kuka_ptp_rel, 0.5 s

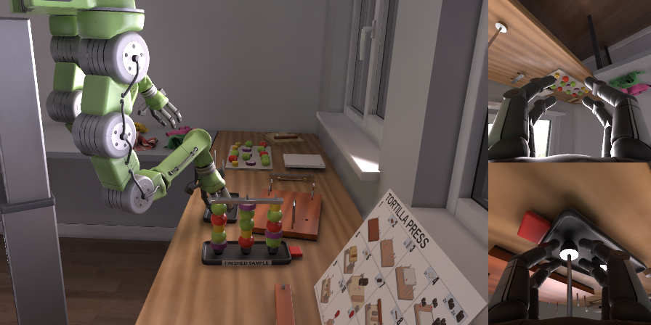R joints -31 -15 25 98 136 109 80, 441 -25 33, 34 3 -94, -8 100 0, 28, tips 18 -22 147, 18 22 147, -18 22 147, -18 -22 147. L joints 38 -17 43 114 147 130 27, 452 412 246, 59 16 -79, -26 97 1, 44, tips 18 30 146, 18 -30 147, -18 -30 147, -18 30 147. Torso joints 746. Base. Camera -172 -1147 585, 51 81 -29, 85 -52 2

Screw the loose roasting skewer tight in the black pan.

R: PTP_REL {A1 0.37, A2 -0.14, A3 0.03, A4 0.13, A5 0.76, A6 -0.20, A7 -1.55}
R: GRIP(21.8)
R: SET_thumb({thumb_x -0.3, thumb_y 4.7, thumb_z -0.5})
R: SET_index({index_x 0.0, index_y -4.0, index_z -0.5})
R: SET_middle({middle_x 0.0, middle_y -3.9, middle_z 0.3})
R: SET_ring({ring_x 0.0, ring_y 4.7, ring_z -0.5})
L: PTP_REL {A1 0.02, A2 -0.07, A3 0.04, A4 0.07, A5 -0.01, A6 0.04, A7 -0.03}
L: GRIP(43.8)
